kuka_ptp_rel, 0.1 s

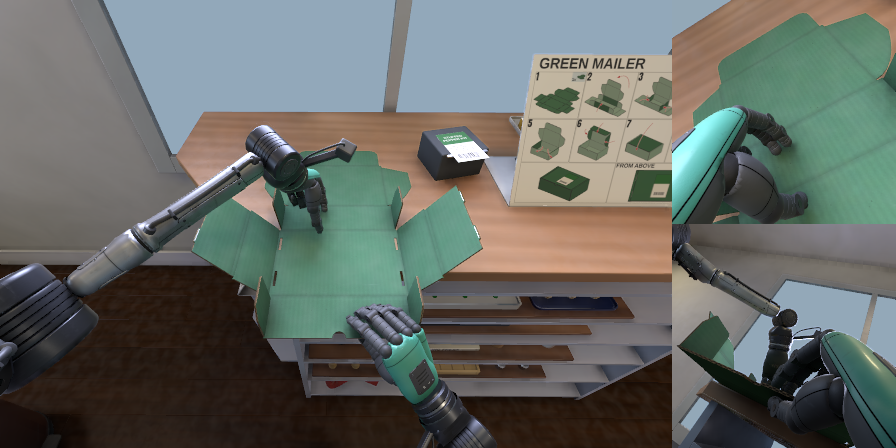R joints -23 24 -25 104 -5 47 12, 342 -33 6, 75 62 -21, 14 16 98, 7, tips 15 34 124, 21 57 125, 4 54 125, -13 52 122, -28 55 109. L joints 56 23 -56 86 39 -75 54, 567 33 24, -15 -21 -97, -99 0 15, 51, tips 15 -14 125, 23 -80 126, 6 -78 125, -10 -40 66, -21 -39 60. Torso joints 290. Base. Head 0 42. Camera 115 0 476, 69 0 -72, 0 -100 0

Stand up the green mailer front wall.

R: GRIP(0.0)
R: SET_thumb({thumb_x 0.0, thumb_y 1.1, thumb_z 0.1})
R: SET_index({index_x 0.0, index_y -1.6, index_z 0.1})
L: GRIP(56.2)
